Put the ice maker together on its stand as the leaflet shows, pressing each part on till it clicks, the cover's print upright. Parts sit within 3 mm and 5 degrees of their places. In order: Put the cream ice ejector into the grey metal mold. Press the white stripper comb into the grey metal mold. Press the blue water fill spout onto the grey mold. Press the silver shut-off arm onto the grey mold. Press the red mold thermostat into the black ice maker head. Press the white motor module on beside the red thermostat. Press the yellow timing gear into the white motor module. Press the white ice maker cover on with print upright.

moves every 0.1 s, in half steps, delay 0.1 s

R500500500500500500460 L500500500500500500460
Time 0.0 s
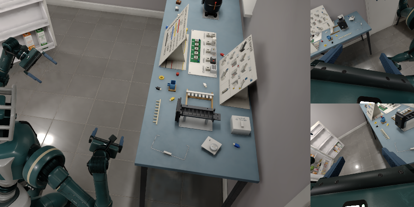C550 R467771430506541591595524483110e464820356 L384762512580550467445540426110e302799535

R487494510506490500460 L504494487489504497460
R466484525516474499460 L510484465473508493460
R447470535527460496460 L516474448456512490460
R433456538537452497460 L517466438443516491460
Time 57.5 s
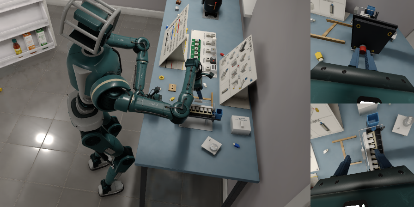C550 R585799522536593495488500401070e545757453 L547829514592537488487500401017e497769585

L511498497
L513498499
L511500500
L508500500
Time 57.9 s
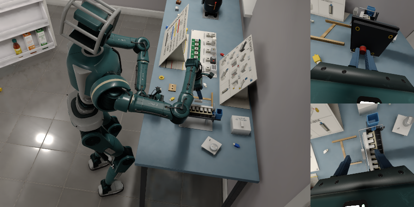C550 R585799522536593495488500401070e545757453 L549829514592537488487500401017e497769585

L507500501
L506500500
L508500500
L510500501
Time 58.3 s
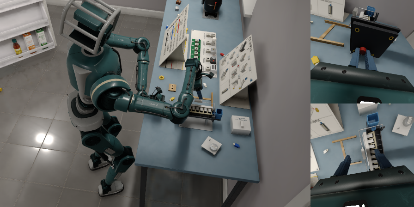C550 R585799522536593495488500401070e545757453 L550829514592537487486500401017e497769585

hold
L510500501
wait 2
R503502480507516504540 L504500501500498500523
R506500458513534507500 L501500501
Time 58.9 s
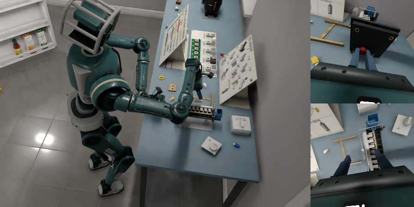C550 R584799522536593495488500401070e545757453 L550829513592537487486500401017e497769585

R505490439520548509500 L499500501
R502480431523554509500 L493500499
R505486422524560510500 L470496501
R510498419525564511500 L449486505497498503500
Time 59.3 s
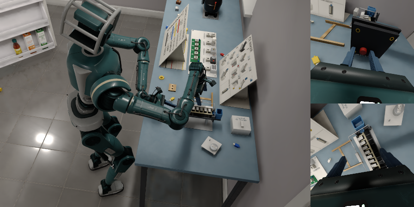C550 R585797511529596497458510410103e543758444 L550829514592537488487500401040e497769585

R516514419527564513500 L449456511489488511500e500482520
R519522420528564512500 L460424517479476521500e501468530
R519530422527566510500 L470406527473468527500e498466538
R520536427525566511500 L481406541470466529500e493466549
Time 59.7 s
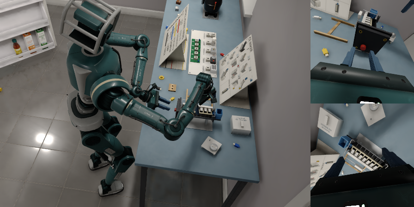C550 R589799492521598505418520447110e535761427 L540818517589546494499489401040e497764591

R522540431525564511500 L504418564470466529500
R522542431527564510500 L525436582470466529500
R522546431527564510500 L542454591469466531500
R522546434525564511500e469502460 L553462591470468529500
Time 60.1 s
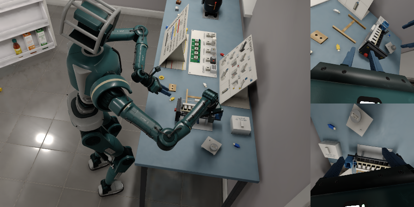C550 R593808477518597515402518495110e528764417 L541802531577564502527471408040e492758606

R522546442525560511500e473500467 L559462588470468529500
R519546451523554509500 L557460584472468531500
R514544458518546507500 L552456575472470528500
R512542466517540506500 L545454568474472525500
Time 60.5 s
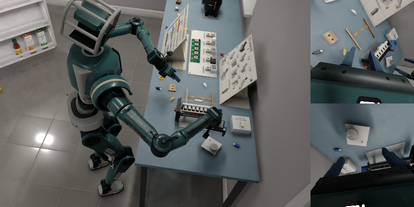C550 R597817465518595524408508539110e523764411 L554794549560580503554463425040e487754615

R510536476514534506500 L538456558477476522500
R506530486511528506500 L531458548483478520500
R503518494 L522466540486482517500
R501508499 L515474530487486513500
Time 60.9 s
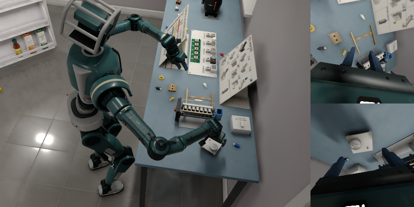C550 R599824461520594528419500559110e521766410 L561785560546589500572463441040e487750616

R501500501500500500500 L508484520
hold
hold
hold
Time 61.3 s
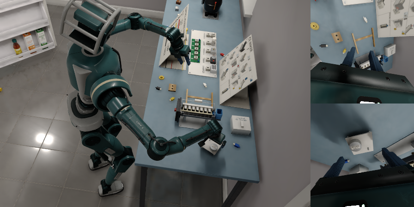C550 R599825461520594528420499560110e522766410 L563782563542591498576463446040e487749616

hold
R504520507
R508540511
R510552510
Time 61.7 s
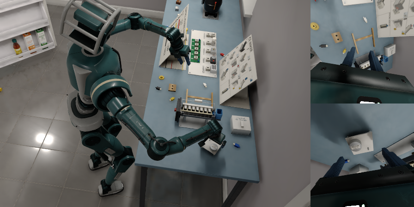C550 R600827462520594528419499559110e523768412 L563782563542591498576463446040e487749616

R508550509
R506546506
R503538503
R500530500
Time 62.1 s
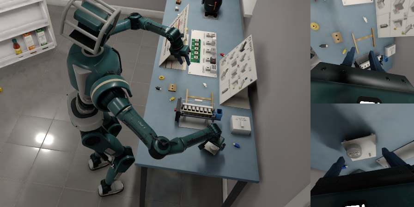C550 R601837463520594528420499559110e524772415 L563782563542591498576463446040e487749616

R500522500
hold
R500504500
hold
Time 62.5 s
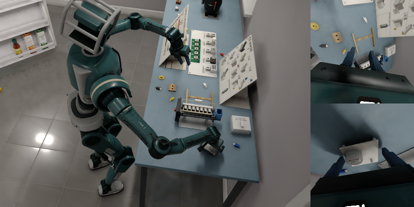C550 R601841463520594528420500559110e524773416 L563782563542591498576463446040e487749616

hold
R500498500500500500460
R500498500500500500460
R500500500500500500460
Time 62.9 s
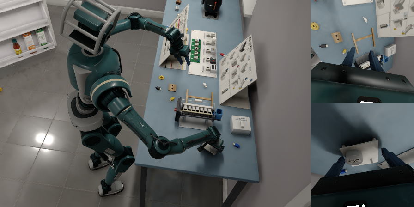C550 R601841463520594528420500559103e524773416 L563782563542591498576463446040e487749616

R500500500500500500460
R500500500500500500460
R500500500500500500490
R500496500500500500490
R500474500499498499490
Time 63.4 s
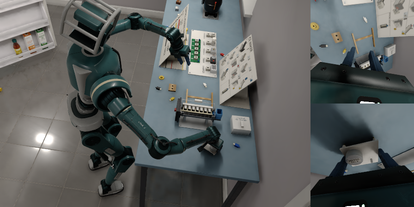C550 R601841463521594528420500559087e524773416 L563782563542591498576463446040e487749616

R500444503500492497500
R497418508497474494500
R491406517493456490500
R490400527492446486500
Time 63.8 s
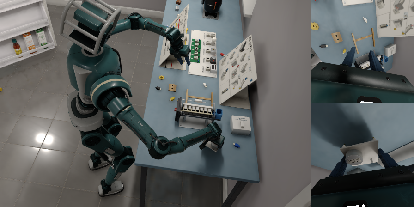C550 R601831464520594529415502552087e524770414 L563782563542591498576463446040e487749616

R486398537490442484500e509468497
R481402547487442484500e517466506
R478408555485444482500e517476511 L500500500
R475420566486444480500e521482519
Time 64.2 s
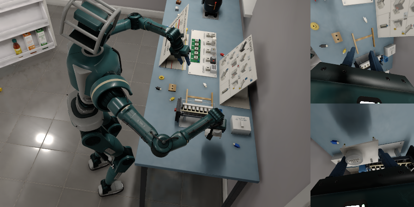C550 R597808473518594529402516509087e526762414 L563782563542591498576463446040e487749616

R473430578485446479500e524488527
R468444587483446477500
R467456595482446476500
R467466595479448476500
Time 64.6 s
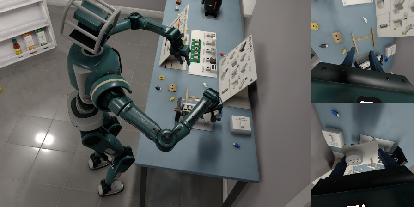C550 R592794489522594526410530468087e532760421 L563782563542591498576463446040e487749616

R468468596479450473500
R471468590480454474500
R473466580480458477500
R477464568482464479500
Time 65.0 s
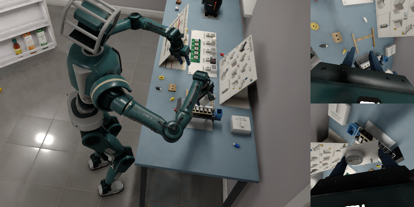C550 R585788509531593521434537434087e539759434 L563782563542591498576463446040e487749616

R481466555485472482500
R490478532492484489500
R496492513497494494500
R500498500
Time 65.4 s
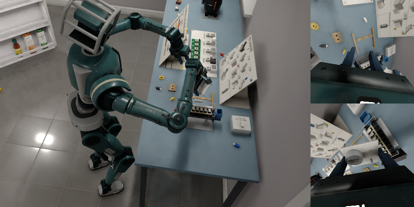C550 R582782518537591519451536421087e542757440 L563782563542591498576463446040e487749616

hold
hold
hold
R500500500 B499500497
B495501487
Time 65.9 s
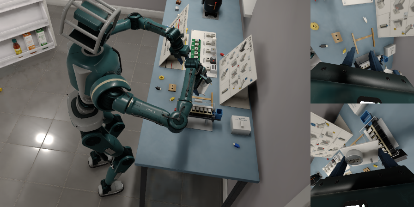C550 R582782518538591519451537421087e542757439 L563782563542591498576463446040e487749616

B491502472
R499498499500500500500 B487503457
B483504444
B480506435
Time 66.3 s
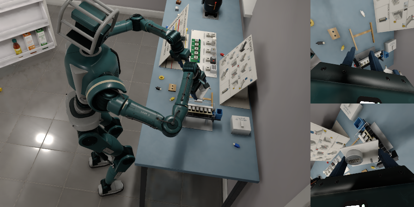C550 R579782507539591516446537425087e533757432 L563782553542591495572463441040e491749611

B477507428
B477507425
B477506426
B478506429
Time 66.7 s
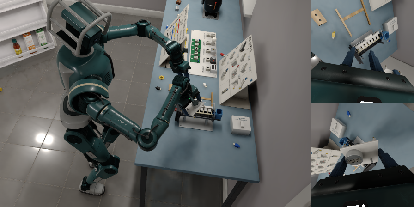C550 R566782478541591508432537437087e506757413 L559782526540591487558463428040e501749597

B480505435
R499498501 B483505445
B487503457
B492502471
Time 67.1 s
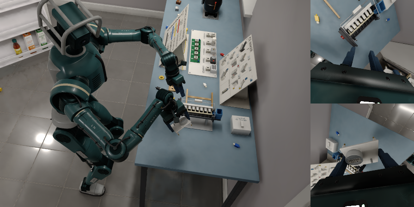C550 R546782451542591499420537453087e472757399 L550782499537591479542464417040e508749580

B496501486
hold
hold
hold
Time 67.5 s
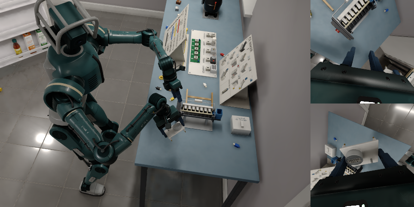C550 R542782446542591498418537456087e469757398 L548782495536591477539463416040e508749578

hold
hold
hold
R490510515493496496500
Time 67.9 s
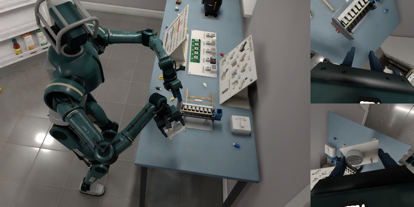C550 R543782446542591498418537455087e469757398 L548782495536591477539463416040e508749578

R480524531487490490500
R463532542483486486500
R449534542480482486500
R440536545476480484500
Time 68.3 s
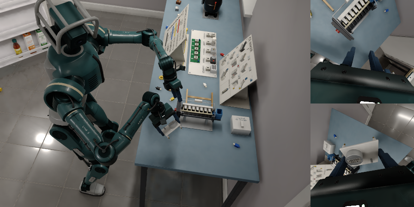C550 R535788454550586492426538444087e468760398 L548782495536591477539463416040e508749578

R442538552475480483500
R449538562476480481500
R457542568476480481500
R471544573475482483500
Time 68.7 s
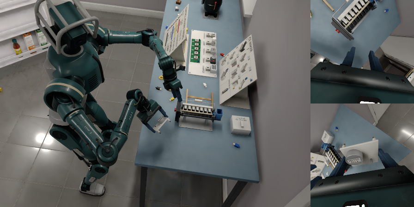C550 R525796466563576485441535427087e471765402 L548782495536591477539463416040e508749578

R483544576475482483500
R495542581476480481500
R504542581476478481500
R512542581476480481500
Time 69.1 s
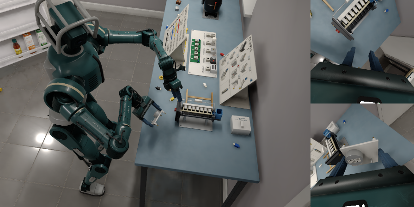C550 R523806483575564482456527414087e480771417 L548782495536591477539463416040e508749578

R519542579475480483500
R526542581475480483500
R531540577476480481500
R535538570479480484500
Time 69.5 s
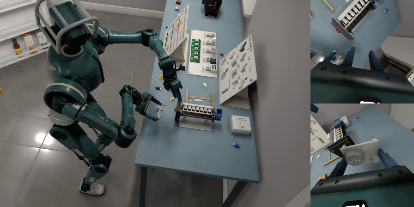C550 R527814497583552482470517406087e485774430 L548782495536591477539463416040e508749578

R536534560480482486500
R538530550483486486500
R536526540485488487500
R535522527487488490500
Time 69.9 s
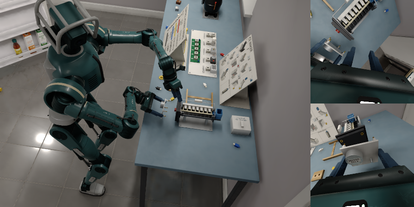C550 R536821510591539486483504401087e487777446 L548782495536591477539463416040e508749578

R531518514490490493500
R518510504
R507502501
hold
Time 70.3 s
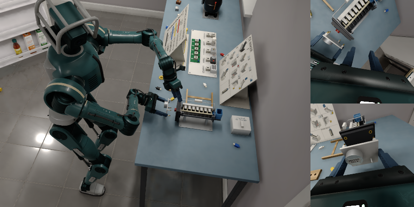C550 R540824512593536489488500401087e487777448 L548782495536591477539463416040e508749578

hold
R510500499
R520500497e504490504
R524500499
R520500500
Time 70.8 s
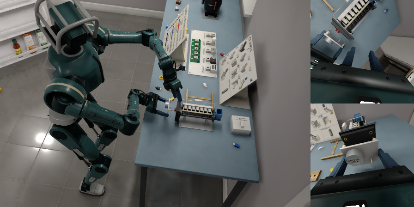C550 R542824512593536489488500401087e488776448 L548782495536591477539463416040e508749578

R516500499
R517500497
R516500496
R514500497
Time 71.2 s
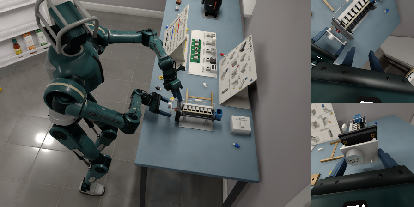C550 R546824512593536489488501401087e488775449 L548782495536591477539463416040e508749578

R513498499
R514500497500500500500
R517500497
R520500497
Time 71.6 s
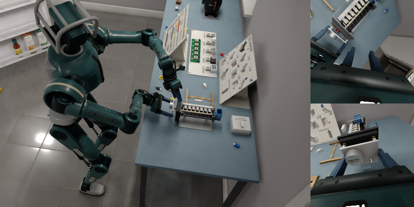C550 R548824512593536489488500401087e488775449 L548782495536591477539463416040e508748578

R520500497
R521500496
R523500497
R524500496
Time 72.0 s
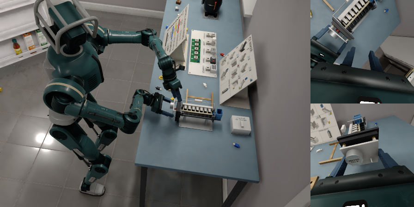C550 R548824512592536489488500401087e488775449 L548782495536590477539463416040e508748578

R524500496
R524500496
R527500496
hold
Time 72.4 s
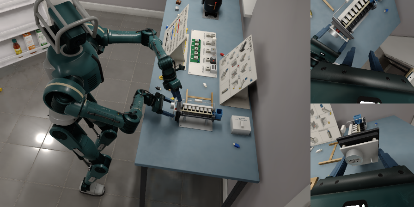C550 R549824512592536489488500401087e488774449 L547782495536590477539463416040e508749578

R530500496
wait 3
R517500497
R507500499
R501500499
